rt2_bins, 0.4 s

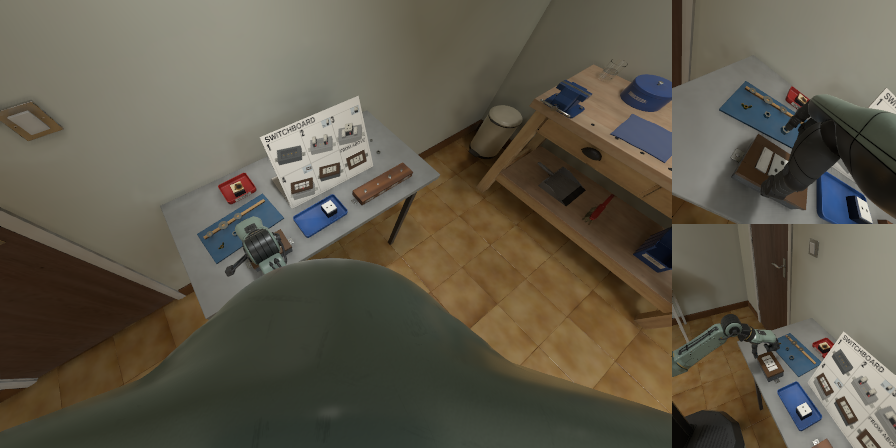R 457 260 101, 6 5 -100, 85 53 8, 68, tips 20 -3 148, 20 115 150, 8 52 88, -14 49 78. Base. Camera 96 -2 875, 49 -2 -87, -3 -100 0

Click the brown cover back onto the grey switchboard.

0 101 175 172 154 104 127 105 128 128 128 128 128 128 128 128 128 128 127 129 128 128 128
